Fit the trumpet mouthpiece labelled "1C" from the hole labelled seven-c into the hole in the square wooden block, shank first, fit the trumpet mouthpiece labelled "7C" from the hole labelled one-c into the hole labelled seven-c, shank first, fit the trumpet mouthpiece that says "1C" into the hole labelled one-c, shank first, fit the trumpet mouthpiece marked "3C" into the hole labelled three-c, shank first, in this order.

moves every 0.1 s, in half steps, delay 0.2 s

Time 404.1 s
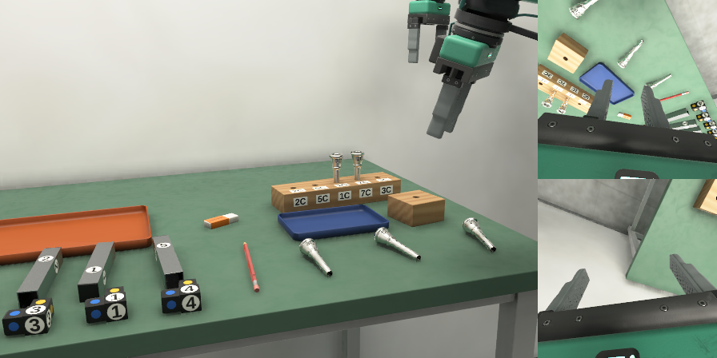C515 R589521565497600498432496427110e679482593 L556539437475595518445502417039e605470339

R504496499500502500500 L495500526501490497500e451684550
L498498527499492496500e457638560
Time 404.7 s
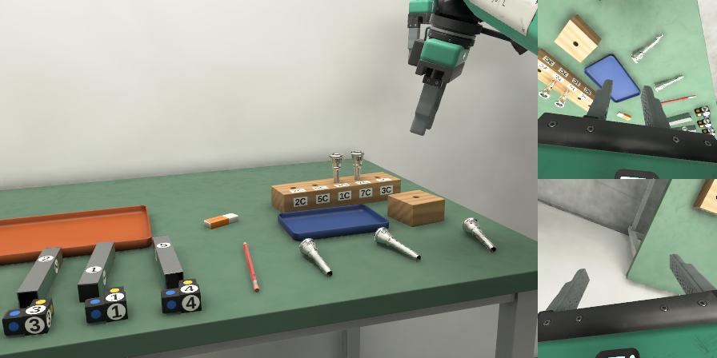C515 R589521565497600498431497428110e680482593 L553540448477596515455503411039e586518353

L487502585498478490500e439532611
R503498503 L484500601496476489500e437504616
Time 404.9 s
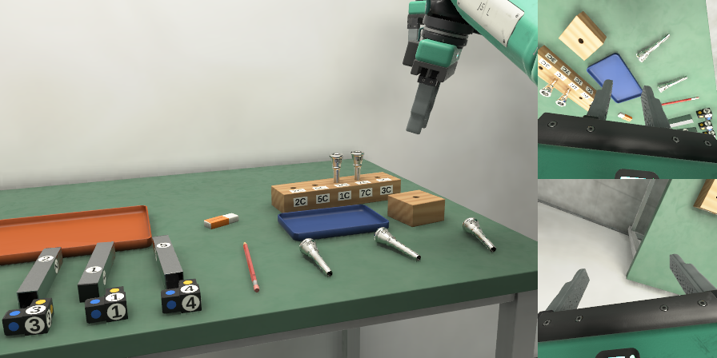C515 R589521565497600498431497428110e679482593 L553540451478597514457503410039e583523360

L484500601496474489500e444482608
L484500599496474489500e452470601
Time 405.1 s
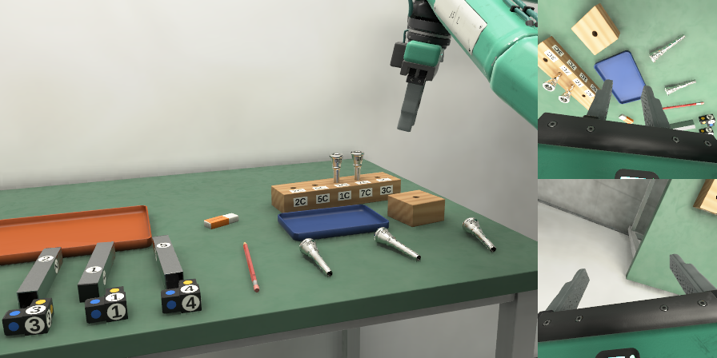C515 R589521565497600498431497428110e679482593 L551541463482598511467504406039e576527371

L485500597497474488500e460464598
L486500598497474488500e465458596
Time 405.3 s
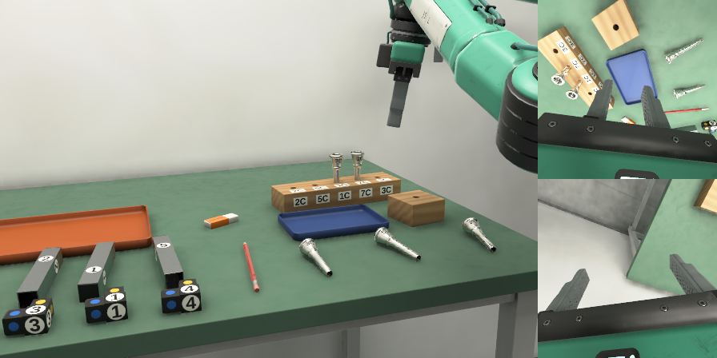C515 R589521566497600498431497428110e679482593 L549541474486599507477503403039e570525383

L484500599497474488500e471452594
L485500597500474489500e477446589
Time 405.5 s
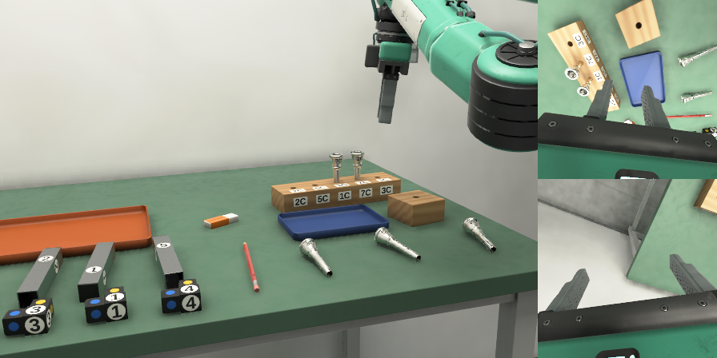C515 R589521565497600498431497428110e680482593 L547541485490599504486502401039e566521394

L486500588500476489500e484444579
L488500572499482492500e492458570
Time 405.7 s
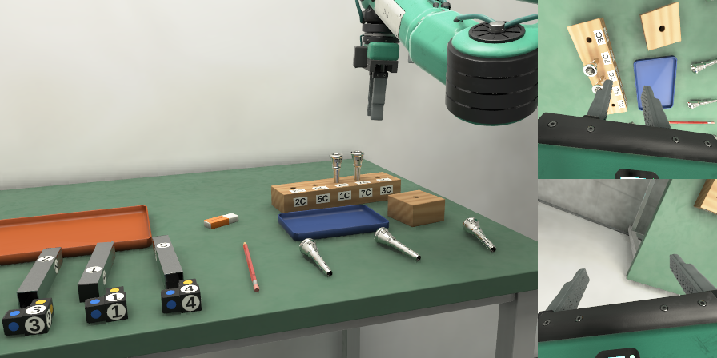C515 R589521565497600498431497428110e679482593 L545542496494600501496501400039e563516404

R504498499 L491498553500486494500e497480557
L499500529e500496532
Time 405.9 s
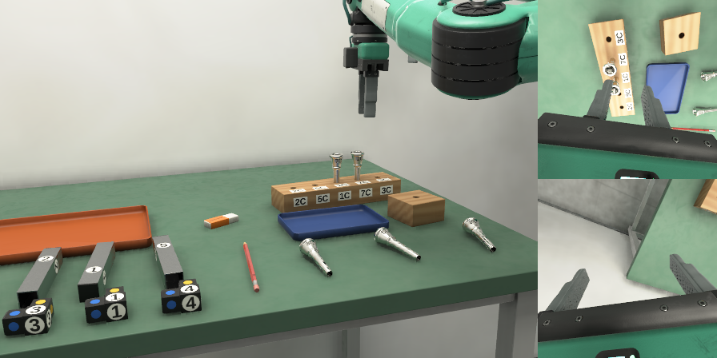C515 R589521566497600498431497428110e679482593 L543542505498600500505500400039e561510413

L501500508
hold
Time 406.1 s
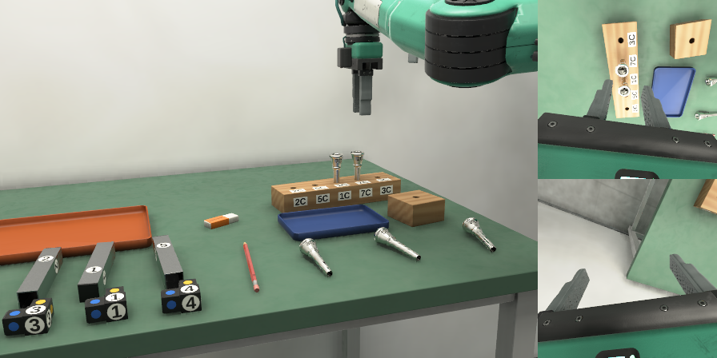C515 R589521566497600498431497428110e679482593 L543542510500600499509499400039e560507419

hold
hold
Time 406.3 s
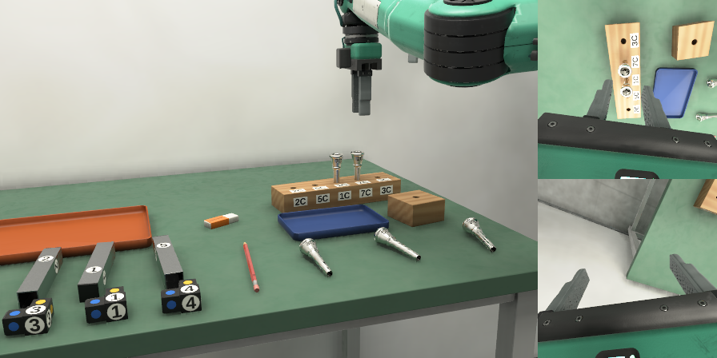C515 R589521565497600498431497428110e679482593 L542542510500600499509499400039e560506421

hold
L504496500
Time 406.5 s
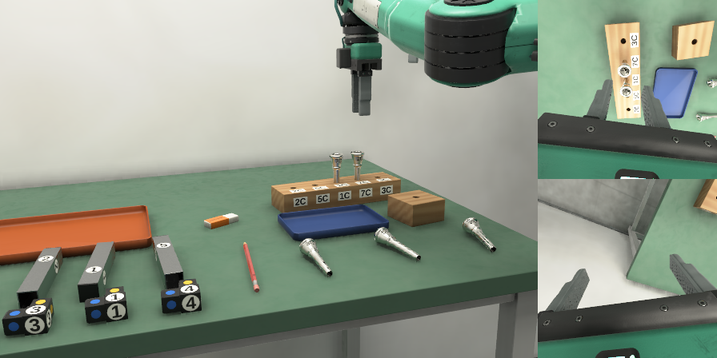C515 R589521565497600498431497428110e680482593 L542542510500600500509500400039e560507420

R504496500
hold
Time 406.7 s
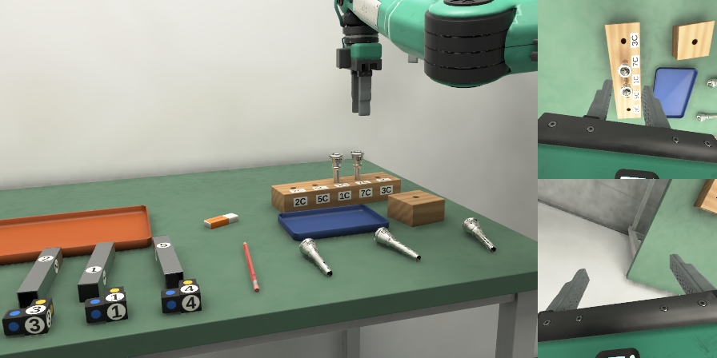C515 R589521565497600498431497428110e680482593 L542542510500600500509500400039e560507420

hold
hold
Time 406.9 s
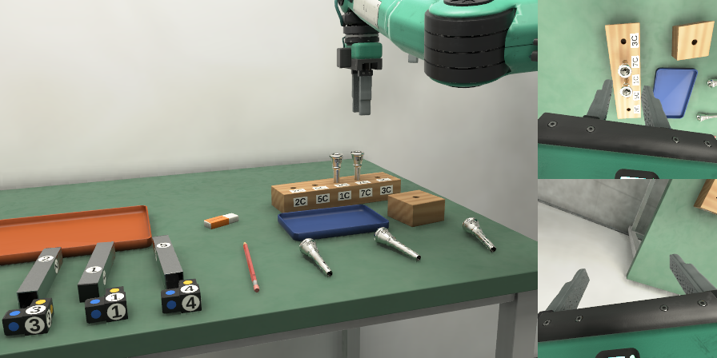C515 R589521565497600498431497428110e680482593 L543542510500600500509500400039e560507420

L500518500
L498542501
L496558501500498500500
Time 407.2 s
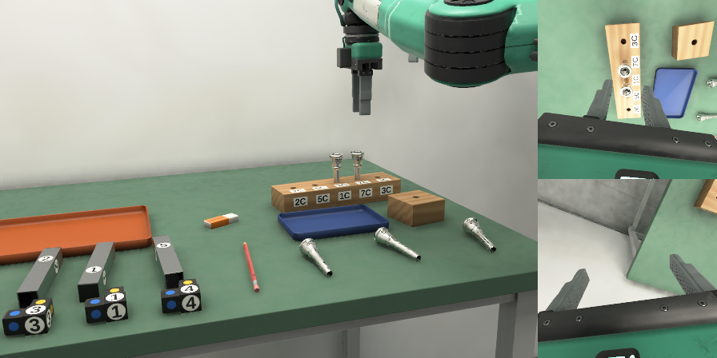C515 R590520566497600498431497428110e680482593 L543542510500600500509500400039e560507420

L495562504
L497558503
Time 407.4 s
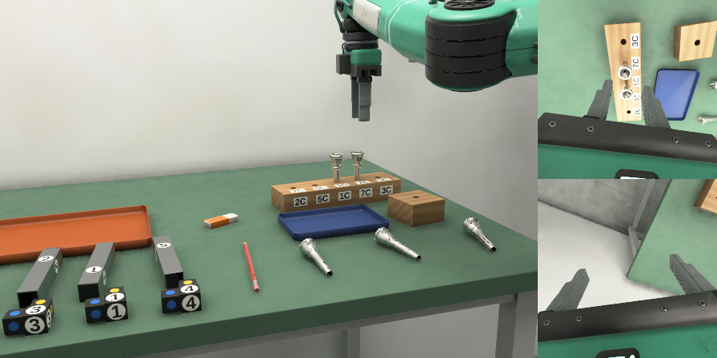C515 R590520566497600498431497428110e680482593 L542545510500600500509500400039e561509420

L499548503
L501540502
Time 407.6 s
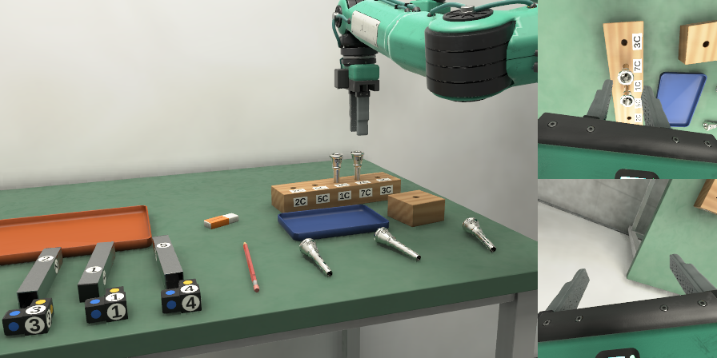C515 R589520566497600498431497428110e680482593 L541554511500600500510500400039e561512420

L502534499
L502528499e501506502
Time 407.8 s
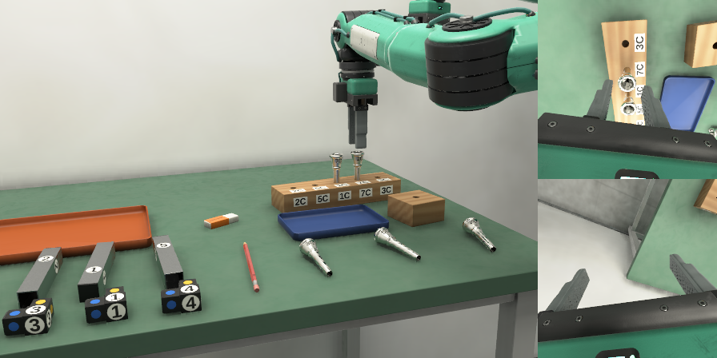C515 R589520566497600498431497428110e680482593 L541559511500600500510500400039e561514420

L502518499
L502506499
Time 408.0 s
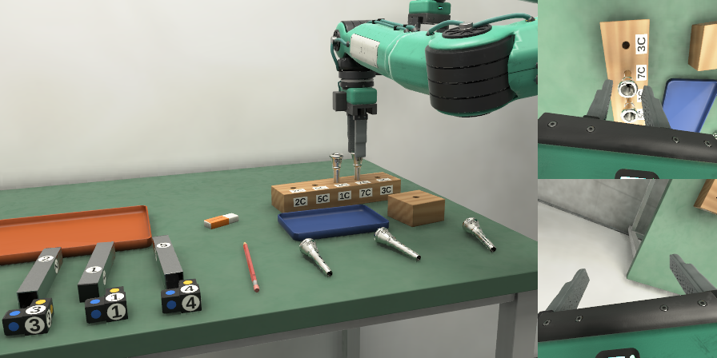C515 R590520566497600498431497428110e680482593 L541563511500600500510500400039e562516420

hold
hold
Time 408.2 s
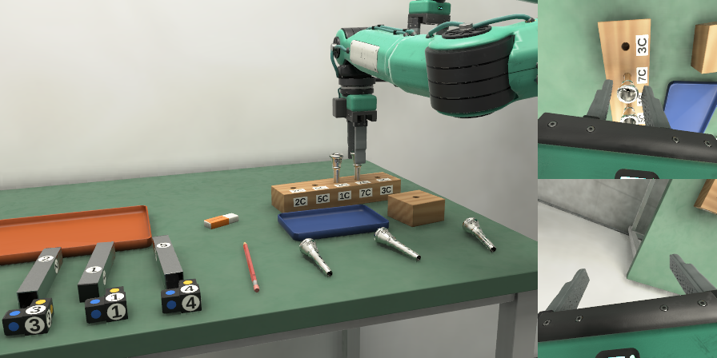C515 R590521566497600498431497428110e680482593 L541566511500600500510500400039e562516420

L503496501500500500461
hold
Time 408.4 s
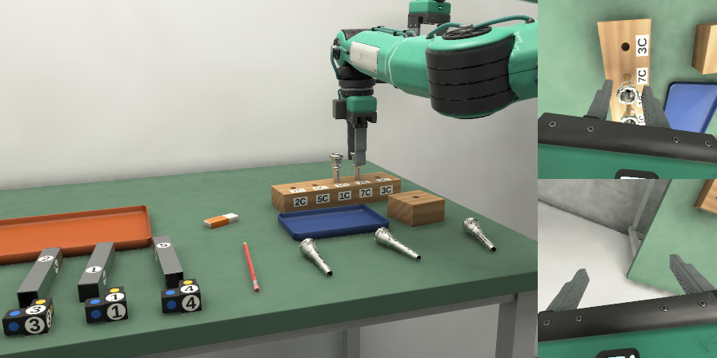C515 R590520566497600498431497428110e680482593 L541566511500600500510500400039e562516420

hold
hold
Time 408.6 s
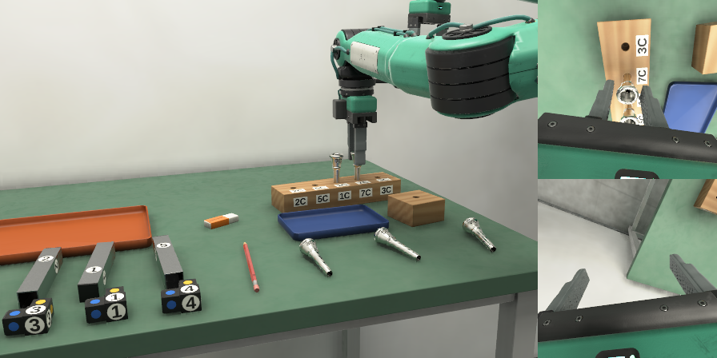C515 R590520566497600498431497428110e680482593 L541566511500600500510500400036e562516420

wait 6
L503484501
L504470500
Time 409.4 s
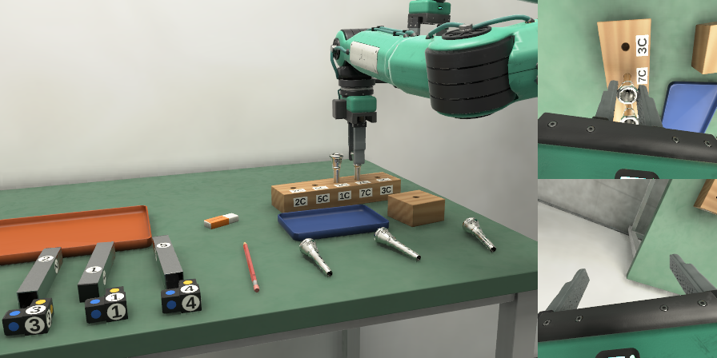C515 R590520566497600498431497428110e680482593 L541566511500600500510500400026e562516420

L504454500
L505446496
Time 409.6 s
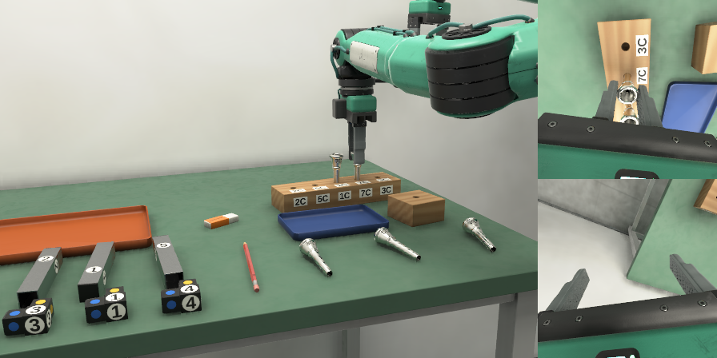C515 R589520566497600498431497428110e680482593 L541566511500600500510500400026e562516420

L514442481
L526446464
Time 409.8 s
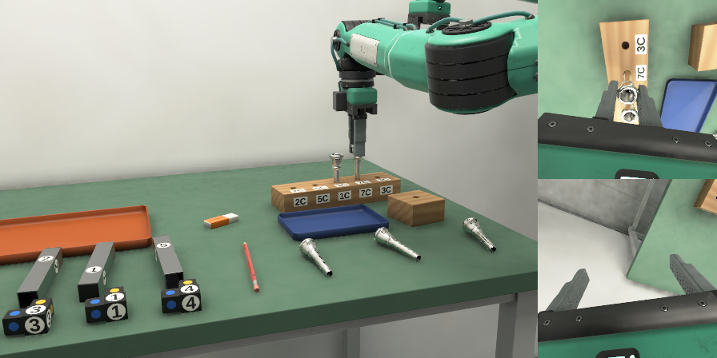C515 R589520566497600498431497428110e680482593 L541561511500600500510500400026e561515420

L542460438
L553478418
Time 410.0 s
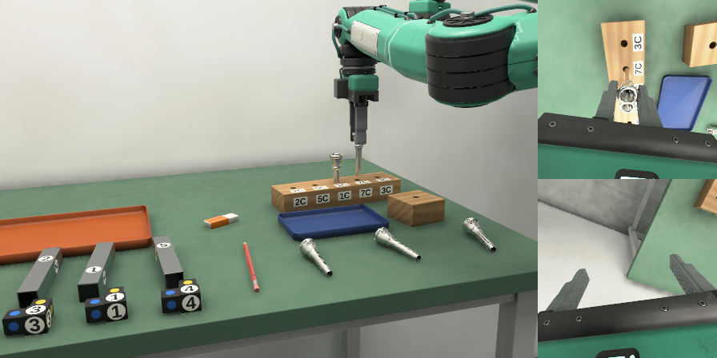C515 R590520566497600498431497428110e680482593 L542555510500600500510500400026e561512418

R504498499 L560494409e511498409
L560502409e516496410
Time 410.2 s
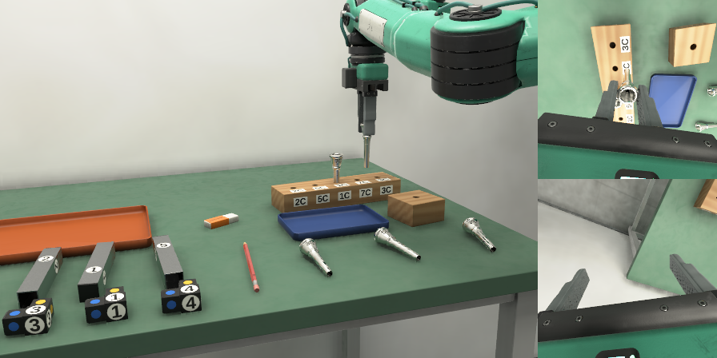C515 R590520566497600498431496428110e680482593 L546550503500600500510500400026e561511412

L557508417
L549514429
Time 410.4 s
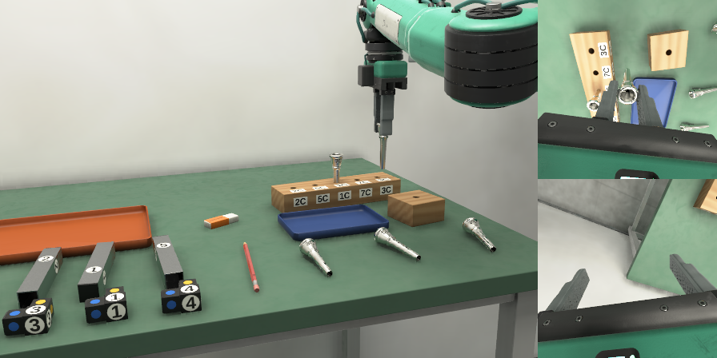C515 R590520565497600498431497428110e680482593 L552550494499600500510500400026e562511402

L532522455
L514528481
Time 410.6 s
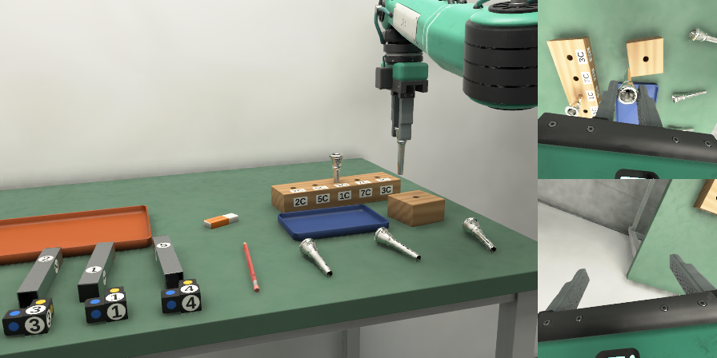C515 R590520565497600498431497428110e680482593 L558550484499600500510500400026e564511392

L506520498
hold
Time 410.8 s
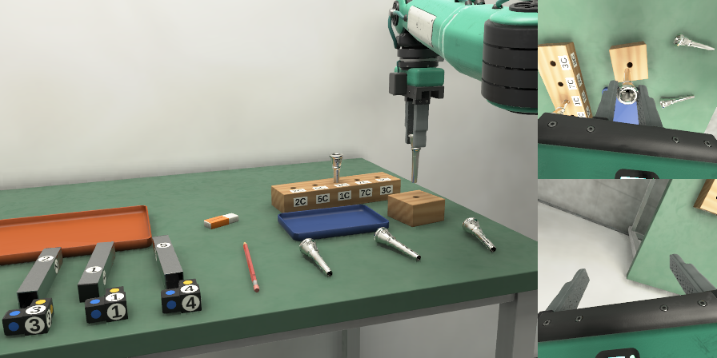C515 R590520565497600498431497428110e680482593 L561553479500600500510500400026e566511386

hold
hold
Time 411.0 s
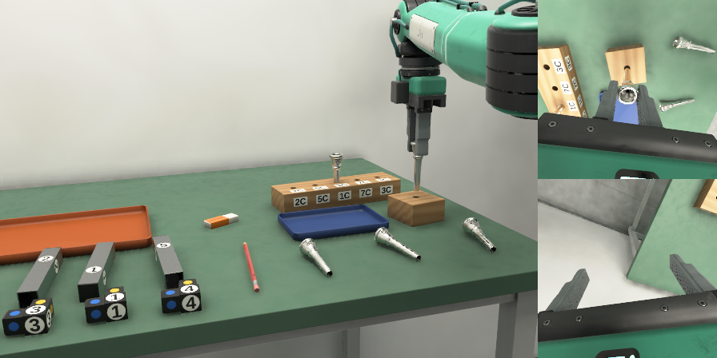C515 R590521566497600498431497428110e680482593 L561556478500600500510500400026e566512385

L502504499
L502510499
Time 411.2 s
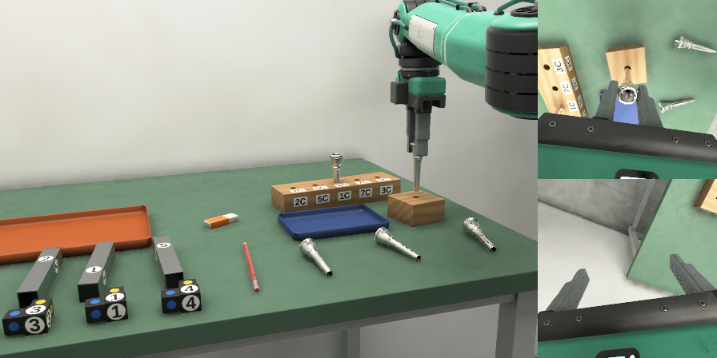C515 R589521565497600498431497428110e680482593 L561556478500600500510500400026e566512385

L502512499
L502512499
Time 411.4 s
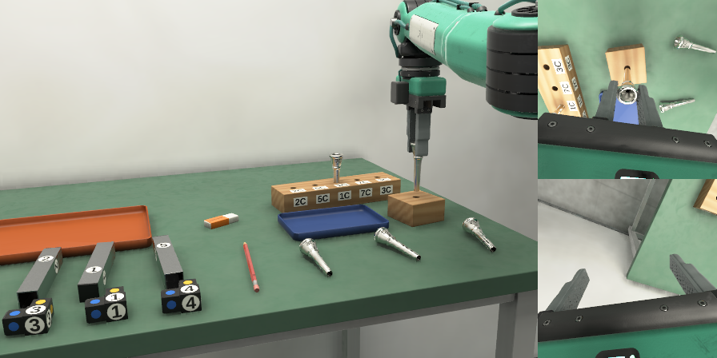C515 R590520565497600498431497428110e680482593 L561556478500600500510500400026e567512385

L502512499
L502512499
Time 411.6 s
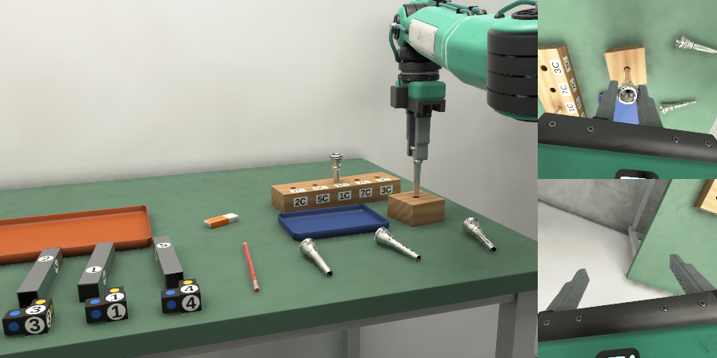C515 R590521565497600498431497428110e680482593 L561558478500600500510500400026e567513385

L503514501
L503516501
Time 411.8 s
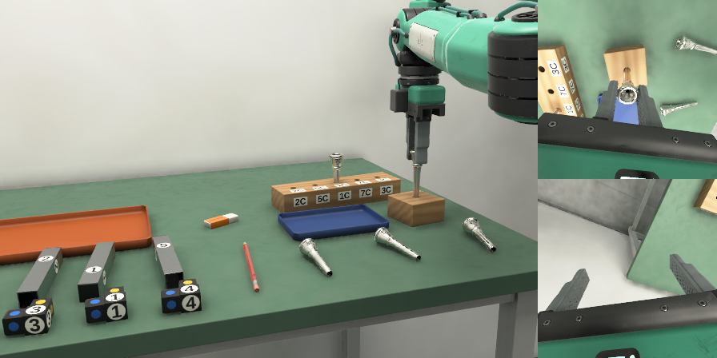C515 R590520565497600498431497428110e680482593 L561559478500600500510500400026e567513385

L504520500
L504520499
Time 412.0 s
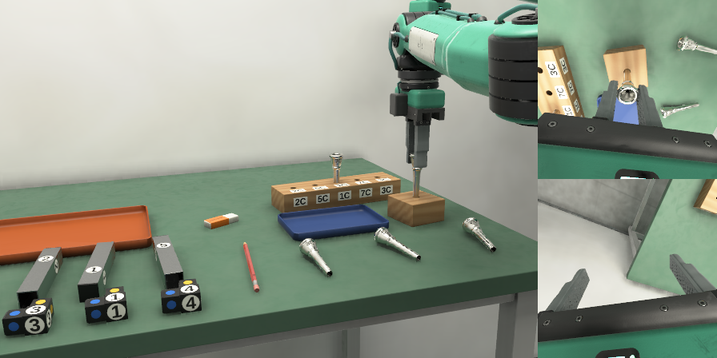C515 R590520565497600498431497428110e680482593 L561561478500600500510500400026e567514385

L502514499
L502508499
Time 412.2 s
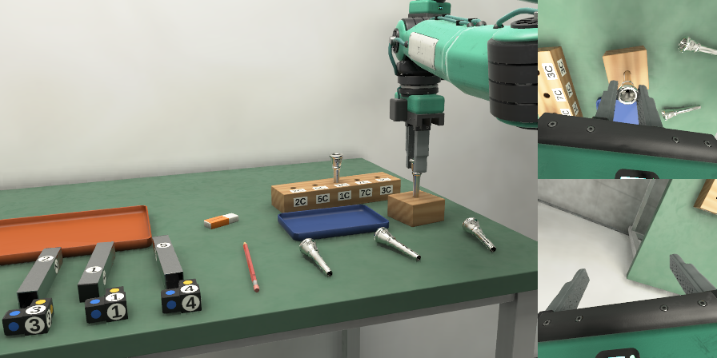C515 R590520565497600498431497428110e680482593 L561563478500600500510500400026e567515385

L503504501
hold
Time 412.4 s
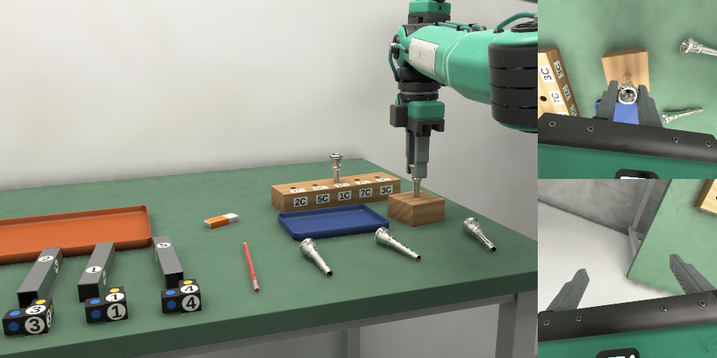C515 R590520565497600498431497428110e680482593 L561566478500600500510500400026e567515385

hold
L503502501500500500513
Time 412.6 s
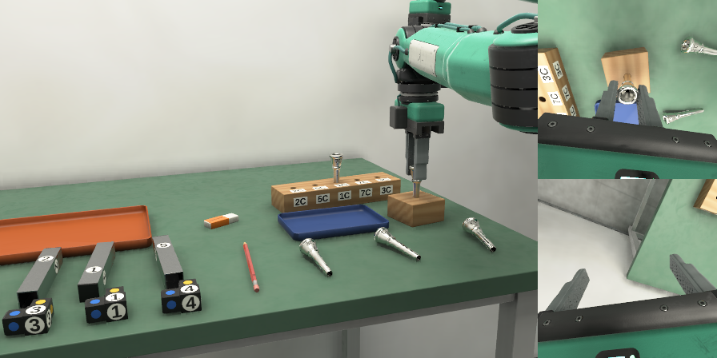C515 R590520565497600498431497428110e680482593 L561566478500600500510500400026e567516385

hold
hold
hold
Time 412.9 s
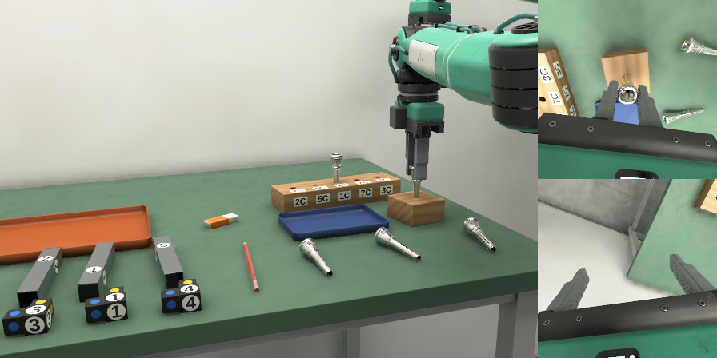C515 R590520565497600498431497428110e680482593 L561566478500600500510500400026e567516385

L504484499
L504462499
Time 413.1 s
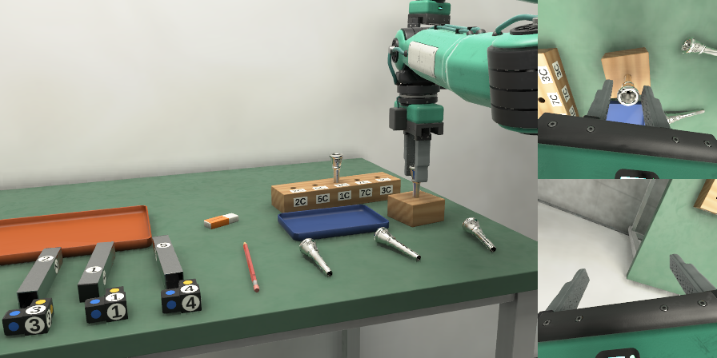C515 R589521566497600498431497428110e680482593 L561567478501600500510500400039e567516385

L490452513
L465460536e483486543
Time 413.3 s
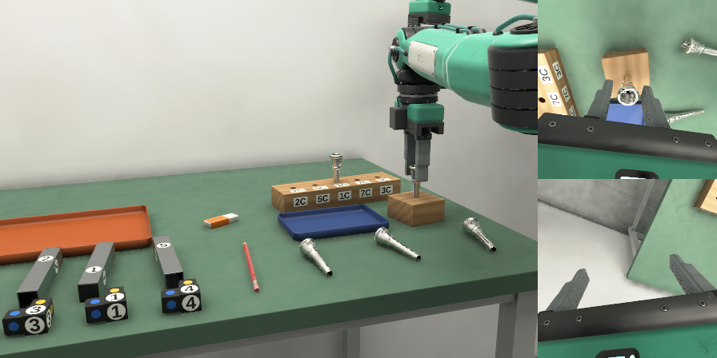C515 R590520565497600498431497428110e680482593 L561566478500600500510500400039e567516385

L446470554
L437474562
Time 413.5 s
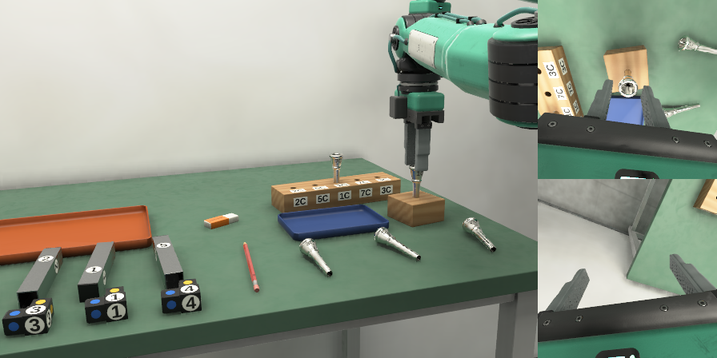C515 R590520565497600498431497428110e680482593 L560560479500600500510500400039e567514386

L433480564501500502500
L433488564
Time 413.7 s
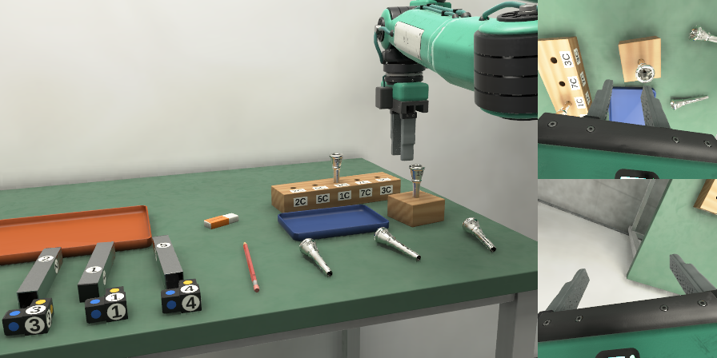C515 R590520565497600498431497428110e680482593 L554558485501600500510500400039e565513392

L437498562
L440508559
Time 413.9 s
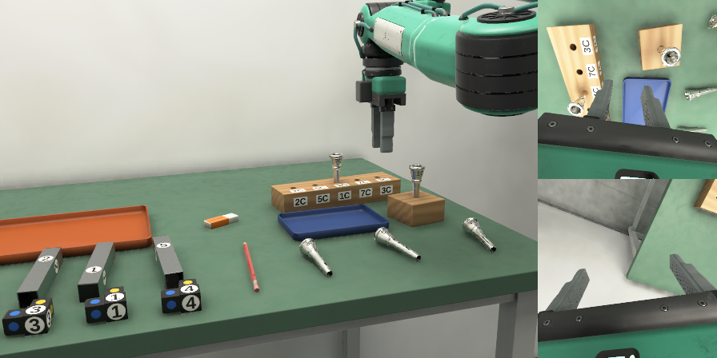C515 R589521566497600498431497428110e680482593 L547556492501600500510500400039e563513400

L447512551e496494564
L459508538e497494553
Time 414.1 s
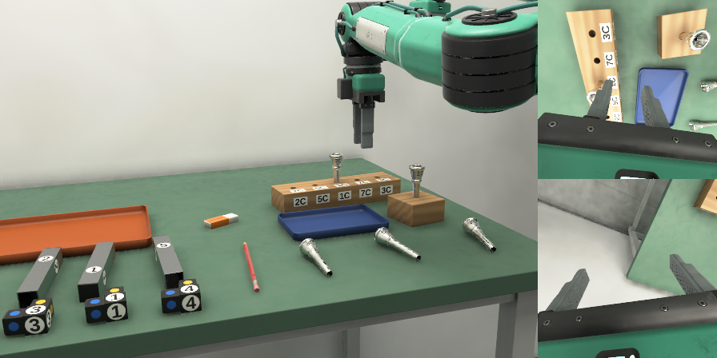C515 R590520565497600498431497428110e680482593 L540555498501600500510500400039e562513408

L475504523
L491502510
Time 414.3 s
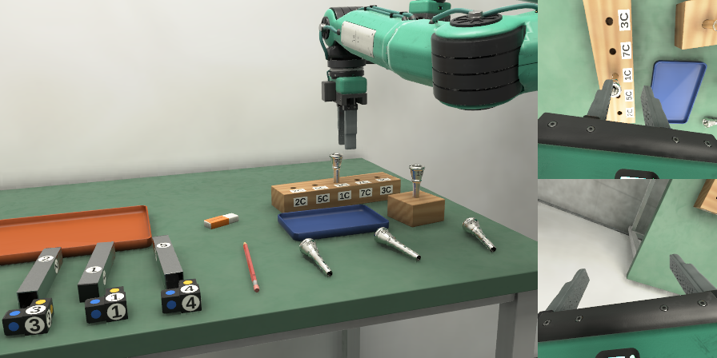C515 R590521566497600498431497428110e680482593 L534557504501600500510500400039e561512415

L501498502501502502500
hold
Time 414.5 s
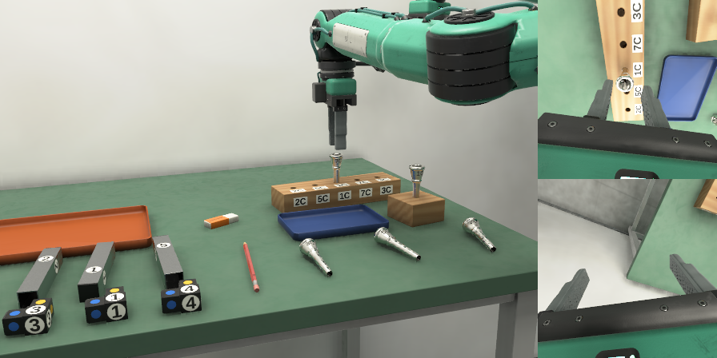C515 R590521566497600498431497428110e680482593 L531558507501600500510500400039e561512419

hold
L503520501
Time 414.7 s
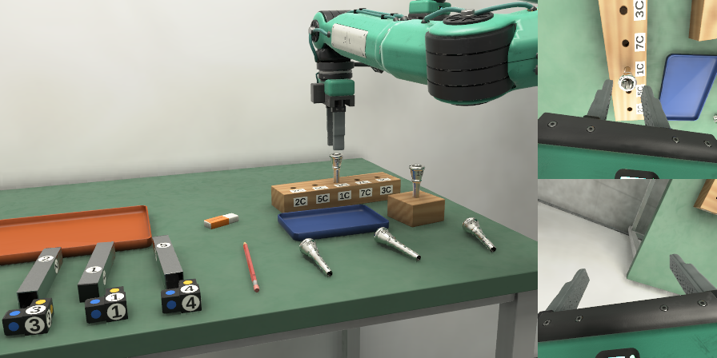C515 R590520565497600498431497428110e680482593 L530558507500600500509500400039e561512419

L503540501
L503540501
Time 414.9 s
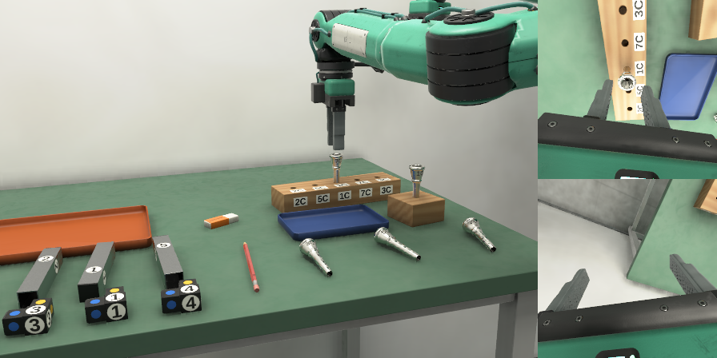C515 R590520565497600498431497428110e680482593 L530558507500600500509500400039e561512419

L502526499
L502512499
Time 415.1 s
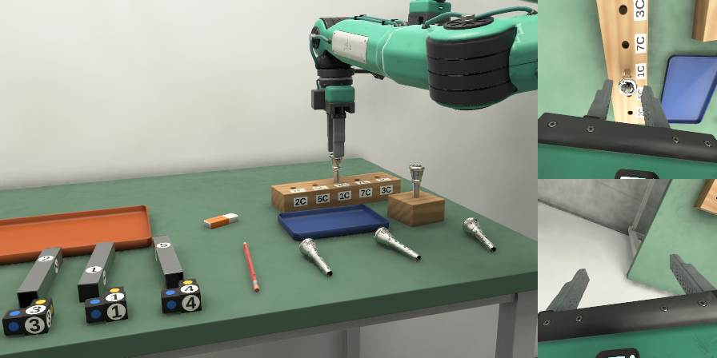C515 R590520566497600498431497428110e680482593 L530562507500600500509500400039e561514419

hold
L503498501
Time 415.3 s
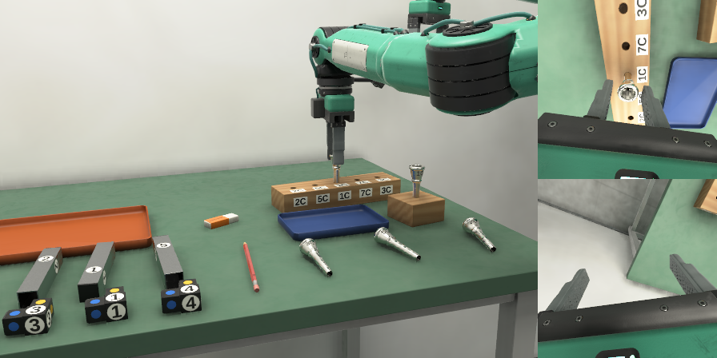C515 R589521566497600498431497428110e680482593 L530566507500600500509500400039e562516419

L503498501500500500461
hold
